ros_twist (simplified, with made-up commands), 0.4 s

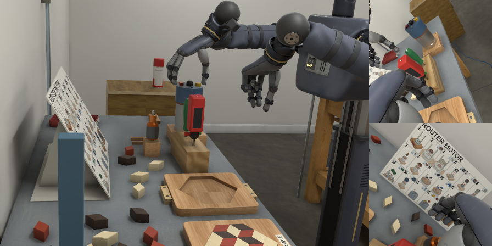R 626 52 271, 0 0 -100, 99 -12 0, 74, tips 15 3 124, 21 92 126, 4 92 125, -12 92 122, -27 94 107. L 530 290 258, 0 0 -100, -1 100 0, 29, tips 15 -25 124, 23 -69 125, 7 -69 125, -10 -40 66, -21 -39 59. Base. Camera 1144 1195 509, -39 -88 -28, -92 39 7

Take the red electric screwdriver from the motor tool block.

right_twist: {linear: {x: -0.062, y: 0.012, z: 0.000}, angular: {x: 0.00, y: 0.01, z: -0.06}}
right_gripper: {position: 0.049}
right_thumb: {thumb_x: 0.001, thumb_y: 0.047, thumb_z: -0.002}
right_index: {index_x: 0.000, index_y: -0.026, index_z: 0.000}
right_middle: {middle_x: 0.000, middle_y: -0.016, middle_z: 0.000}
right_ring: {ring_x: 0.000, ring_y: -0.003, ring_z: 0.000}
right_little: {little_x: 0.000, little_y: -0.005, little_z: 0.002}
left_twist: {linear: {x: 0.000, y: 0.000, z: 0.000}, angular: {x: 0.00, y: 0.00, z: 0.00}}
left_gripper: {position: 0.029}
left_thumb: {thumb_x: 0.000, thumb_y: 0.000, thumb_z: 0.000}
left_index: {index_x: 0.000, index_y: 0.000, index_z: 0.000}
left_middle: {middle_x: 0.000, middle_y: 0.000, middle_z: 0.000}
left_ring: {ring_x: 0.000, ring_y: 0.000, ring_z: 0.000}
left_little: {little_x: 0.000, little_y: 0.000, little_z: 0.000}
cmd_vel: {linear: {x: 0.000, y: 0.000}, angular: {z: 0.000}}
